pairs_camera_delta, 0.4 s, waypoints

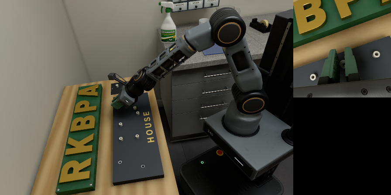R -134 27 892, -68 52 52, 7 -66 75, 13. Base. Camera 1523, -9 -75 -65

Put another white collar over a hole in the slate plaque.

position x=+23 y=+88 z=-103 rotation rx=-2.9 ry=-20.7 rz=-15.2 grip=-12 | base forward=+0 left=+0 turn_left=+0.0
